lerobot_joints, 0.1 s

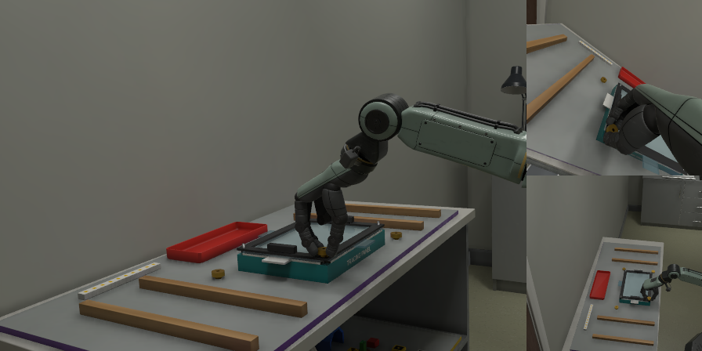R joints 15 5 103 -8 -72 12, 590 -157 80, 0 0 -100, 89 -47 0, 15, tips 22 38 149, 31 70 150, 8 73 150, -13 50 69. Torso joints 710. Base. Camera 454 878 370, 22 -96 -15, -97 -22 -6
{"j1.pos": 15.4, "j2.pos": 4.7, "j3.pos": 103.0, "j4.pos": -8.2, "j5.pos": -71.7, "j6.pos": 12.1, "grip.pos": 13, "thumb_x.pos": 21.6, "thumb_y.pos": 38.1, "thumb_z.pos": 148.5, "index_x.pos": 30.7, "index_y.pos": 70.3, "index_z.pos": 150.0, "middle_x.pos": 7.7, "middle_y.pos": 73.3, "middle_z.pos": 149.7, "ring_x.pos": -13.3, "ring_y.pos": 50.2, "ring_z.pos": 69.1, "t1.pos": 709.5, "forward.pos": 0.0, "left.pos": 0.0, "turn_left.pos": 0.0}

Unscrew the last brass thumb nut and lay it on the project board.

{"j1.pos": 20.5, "j2.pos": 5.3, "j3.pos": 102.4, "j4.pos": 4.7, "j5.pos": -71.2, "j6.pos": -7.9, "grip.pos": 0, "thumb_x.pos": 19.0, "thumb_y.pos": 54.7, "thumb_z.pos": 143.5, "index_x.pos": 29.5, "index_y.pos": 62.2, "index_z.pos": 146.9, "middle_x.pos": 7.2, "middle_y.pos": 65.1, "middle_z.pos": 146.4, "ring_x.pos": -13.3, "ring_y.pos": 50.5, "ring_z.pos": 68.2, "t1.pos": 709.5, "forward.pos": 0.0, "left.pos": -0.1, "turn_left.pos": 0.0}
